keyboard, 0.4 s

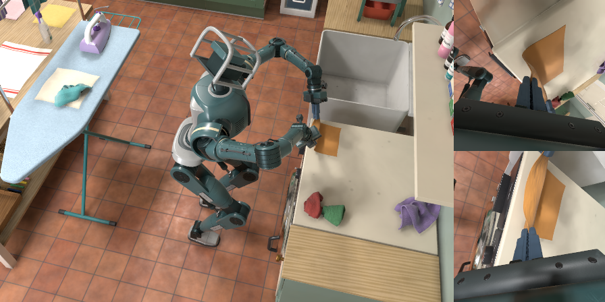R 394 1545 1251, 45 82 36, 80 -54 24, 2. L 428 1547 1411, 12 80 -58, 54 -54 -64, 2. Base. Camera 2458, 0 79 61, 100 0 0

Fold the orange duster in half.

R> d22 r9 s6 i2 j9 x2 L> d23 r8 s4 i2 j10 x2
